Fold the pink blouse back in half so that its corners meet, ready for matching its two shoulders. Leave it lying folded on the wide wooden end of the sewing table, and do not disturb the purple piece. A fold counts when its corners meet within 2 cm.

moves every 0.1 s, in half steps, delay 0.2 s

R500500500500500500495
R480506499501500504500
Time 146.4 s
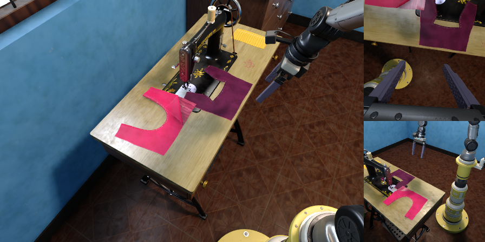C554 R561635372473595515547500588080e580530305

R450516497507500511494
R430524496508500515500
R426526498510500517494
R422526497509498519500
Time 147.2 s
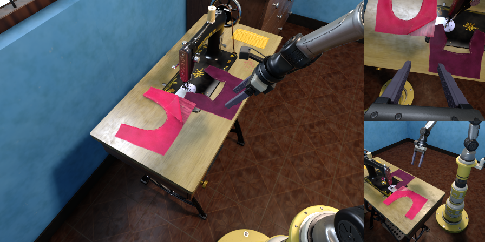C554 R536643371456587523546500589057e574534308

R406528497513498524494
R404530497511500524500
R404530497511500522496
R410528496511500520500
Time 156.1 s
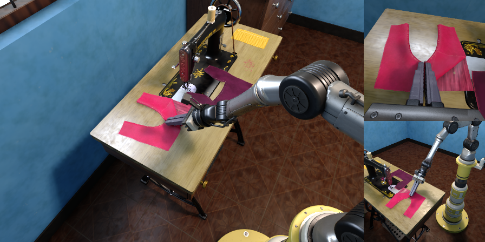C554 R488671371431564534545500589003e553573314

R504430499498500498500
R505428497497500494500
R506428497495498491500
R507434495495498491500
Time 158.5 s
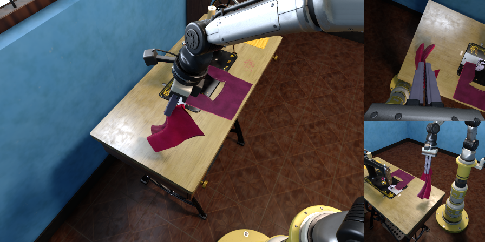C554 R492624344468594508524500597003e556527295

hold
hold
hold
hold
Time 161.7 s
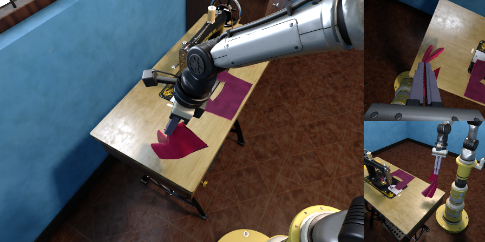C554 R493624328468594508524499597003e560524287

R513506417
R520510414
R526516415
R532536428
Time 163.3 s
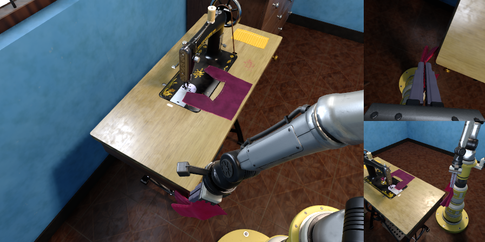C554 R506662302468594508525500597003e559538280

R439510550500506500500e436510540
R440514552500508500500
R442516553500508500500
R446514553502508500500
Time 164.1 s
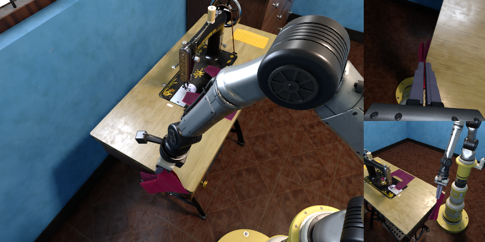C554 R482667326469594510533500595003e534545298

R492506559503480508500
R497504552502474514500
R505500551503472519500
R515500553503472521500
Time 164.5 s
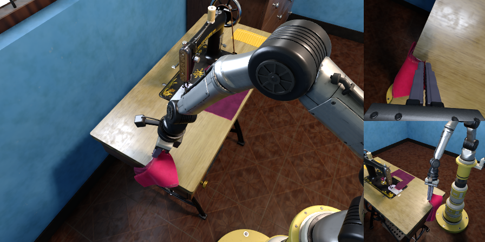C554 R479669339464593506519501598003e535551306

R527502556501476522500
R534502561502482527500
R540502564502488527500
R541504566501490524500
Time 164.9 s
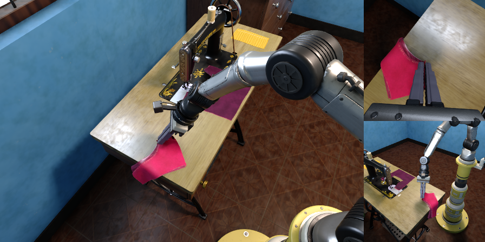C554 R484669351449586499500501600003e544559313

R538508562499494520500
R534510557500498516500
R529510550500500514500
R526510544500500512500
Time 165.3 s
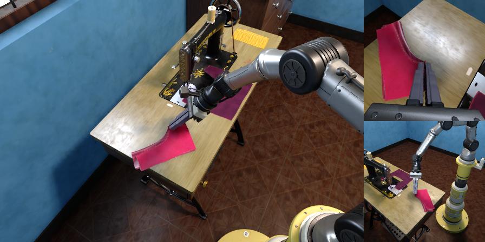C554 R492670365434575496494500600003e554568323

R518508529
hold
R500500502
hold
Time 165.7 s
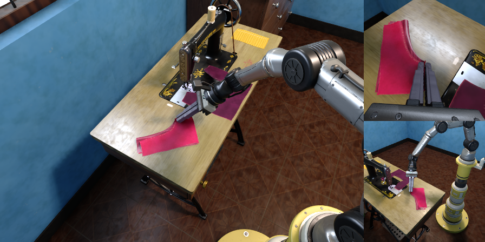C554 R497672373429571496494500600003e559574330

R500500500
hold
hold
R500500500500500502500
R500500500500500502520
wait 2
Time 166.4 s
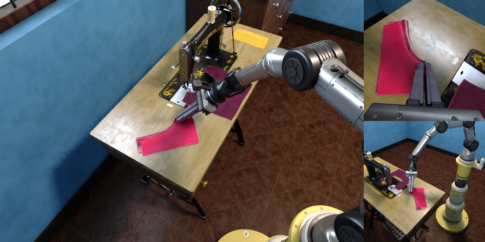C554 R497672373429570496494500600003e559574330

hold
R500494500500500500505
R504478501
R504462499500500502513
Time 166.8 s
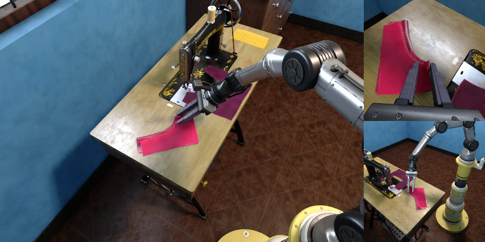C554 R497672373429570496494500600023e559575330

R501452496500498502500
R487452488499494504512
R466464471499492504500
R449476457499490504512
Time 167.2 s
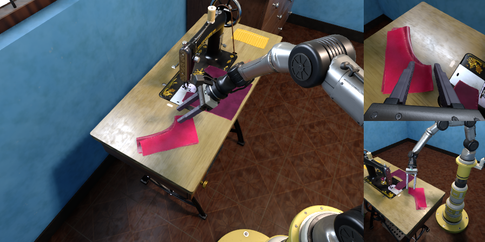C554 R497665373428569495493500600041e560569328

R442488450499488504500
R445498446499488506509
R451506445499488506500
R455512449497490504507
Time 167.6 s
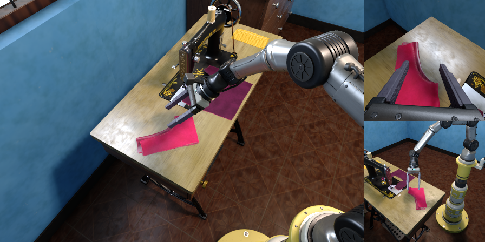C554 R488659365427567490486500599064e556566323

R462516454497492504500
R473516464499494504500
R486510482
R497504494500498500500
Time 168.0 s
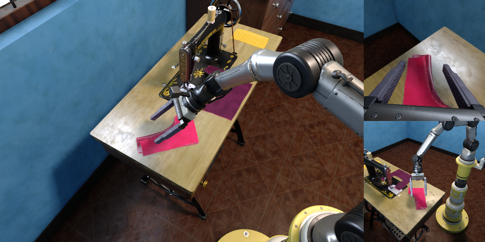C554 R478661353426565483478500598080e550568321

R500500500
hold
R496506499
R488522498
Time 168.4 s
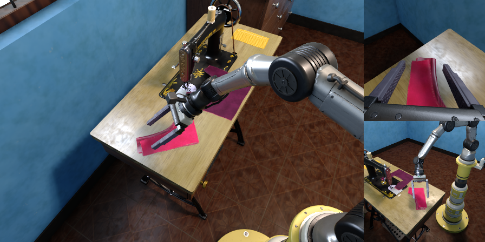C554 R476663351425564482477500597080e549569320

R482538496
R484542496
R488540496
R492534499
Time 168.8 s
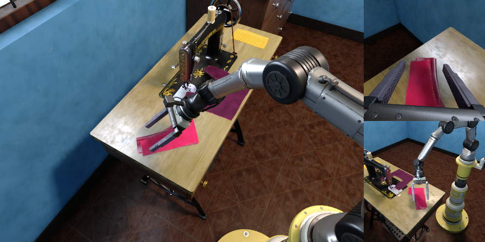C554 R473667350425564482477500597080e547572321

R496526499
hold
R500504500
hold
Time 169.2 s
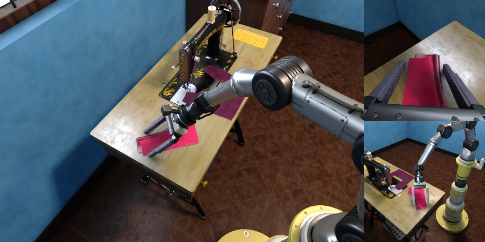C554 R472675350425564482477500597080e545578323

hold
R500502500500500500492
hold
hold
hold
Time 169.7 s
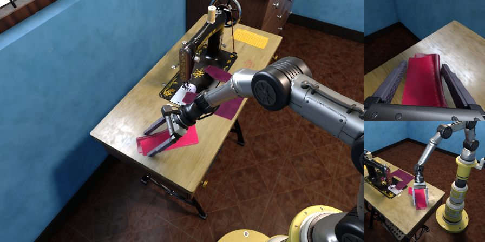C554 R472675350425564482477500597072e545578323

R500500500500502500495
R500500500500506500500
R498500502500508500497
R495500503500510498500
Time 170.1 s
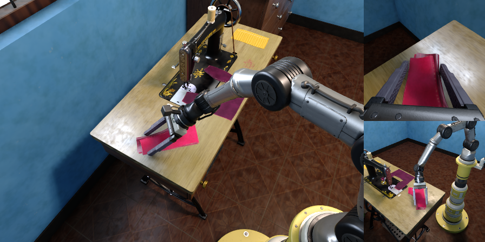C554 R472675350425564483478500598067e545578323

R495502505500512498496
R495500505500512500500
R495500505500510500497
R495500505500510500500
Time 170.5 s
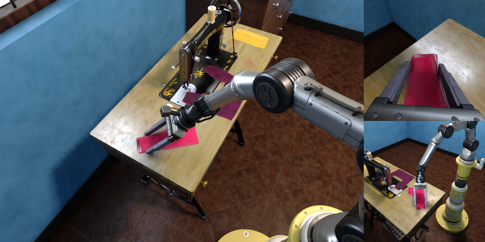C554 R471675351424564489486500599059e545577321

R497500504500508500500
hold
hold
R500500500500500500516
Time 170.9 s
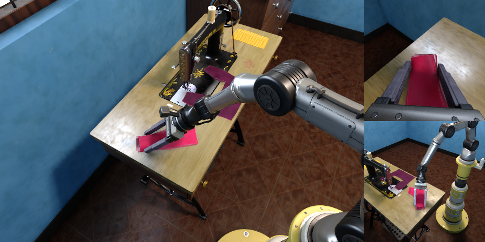C554 R470675352424564494492500600056e545577319

R500494500500500500519
R502478500
R508460501500500500507
R516448502
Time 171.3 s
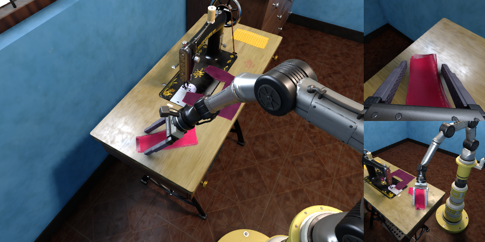C554 R470674352424564494492500600075e545577319

R524442503e527458481
R535438507500500498500
R547442509501500496500
R557448512
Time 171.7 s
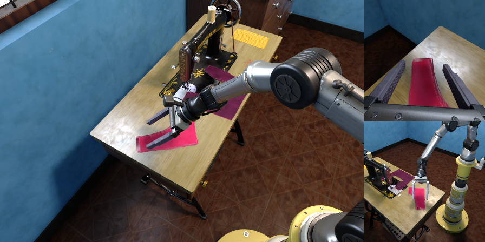C554 R475662352424565494492500600080e549568316

R564454517498500498500
R570460520499500496500
R576468521501498496500
R582476521501498496500
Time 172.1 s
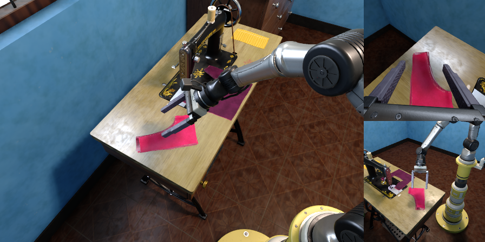C554 R488651356425566495493500600080e558558313

R578484521
R547492513
hold
R500500500
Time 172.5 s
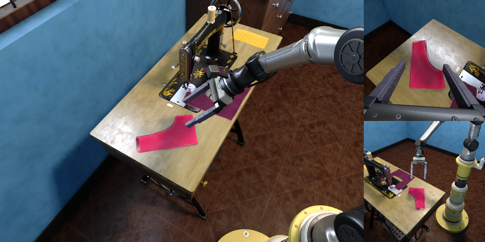C554 R505646360427568494492500600080e567553313

hold
R500500500
hold
hold
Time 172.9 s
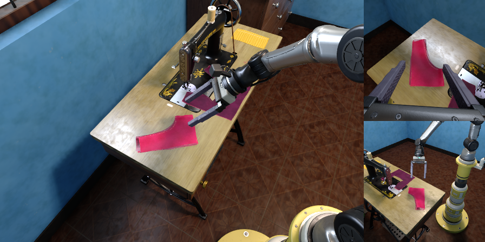C554 R505646360427568494492500600080e567553313

hold
hold
hold
hold
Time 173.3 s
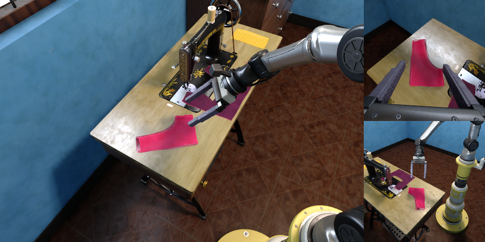C554 R505646360427568494492500600080e567553313

done
